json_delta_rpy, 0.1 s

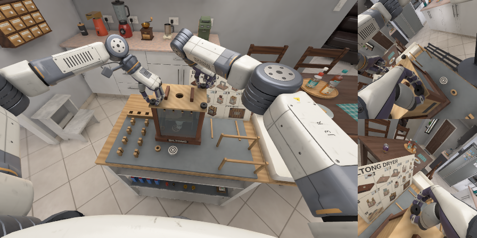R 676 -51 311, 1 0 -100, 22 -98 0, 23, tips 15 26 124, 24 65 125, 6 65 125, -10 43 55, -22 42 51. L 539 164 311, 0 0 -100, 13 99 0, 24, tips 15 -27 124, 23 -66 125, 6 -66 126, -10 -43 56, -22 -42 51. Base. Head 6 50. Camera 127 8 694, 64 7 -76, 11 -99 0

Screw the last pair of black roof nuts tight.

{"right": {"position": {"x": 0.4, "y": 0.3, "z": 0.2}, "rotation": {"roll": 0.0, "pitch": 0.0, "yaw": 8.7}, "grip": 0.35, "thumb": {"thumb_x": 0.7, "thumb_y": -3.0, "thumb_z": 0.2}, "index": {"index_x": 0.5, "index_y": 2.4, "index_z": 0.0}, "middle": {"middle_x": 0.0, "middle_y": 4.0, "middle_z": 0.2}, "ring": {"ring_x": 0.1, "ring_y": -1.3, "ring_z": 2.2}, "little": {"little_x": -0.4, "little_y": -1.0, "little_z": 1.0}}, "left": {"rotation": {"roll": 0.1, "pitch": 0.0, "yaw": 8.9}, "grip": 0.35, "thumb": {"thumb_x": 0.0, "thumb_y": 1.9, "thumb_z": 0.1}, "index": {"index_x": -0.1, "index_y": -2.1, "index_z": 0.0}, "middle": {"middle_x": 0.0, "middle_y": -3.0, "middle_z": -0.1}, "ring": {"ring_x": 0.1, "ring_y": 2.2, "ring_z": 2.3}, "little": {"little_x": -0.4, "little_y": 1.0, "little_z": 1.0}}}
